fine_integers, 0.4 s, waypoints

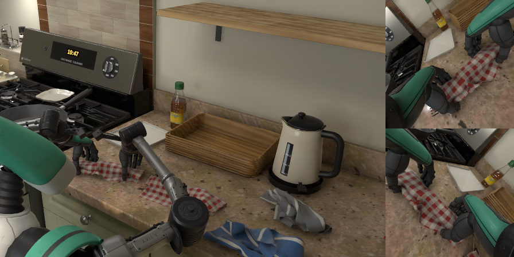R 574 53 929, -5 9 -99, 80 60 1, 53, tips 15 13 125, 21 81 125, 4 81 125, -13 82 122, -27 84 109. L 521 181 929, 2 -9 -100, -99 -12 -1, 65, tips 15 -7 125, 21 -87 126, 4 -87 125, -13 -87 122, -28 -88 109. Base. Camera -308 -752 1638, 77 48 -42, 54 -84 4
57423,5340,92912,-13572,-27374,-866,5283,1501,1322,12458,2093,8137,12531,430,8072,12493,-1271,8183,12199,-2740,8399,10922,52145,18087,92931,23087,-20465,1241,6455,1506,-717,12495,2098,-8693,12567,416,-8652,12519,-1264,-8710,12180,-2752,-8775,10931,0,0,0

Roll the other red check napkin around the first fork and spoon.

57437,5330,92592,-13557,-27314,-759,4534,1494,2093,12351,2094,7766,12530,418,7883,12496,-1271,7640,12197,-2744,7833,10922,52185,18071,92694,23039,-20429,1178,5687,1497,-1535,12447,2101,-8241,12534,415,-8385,12487,-1267,-8458,12181,-2758,-8666,10923,2,2,1
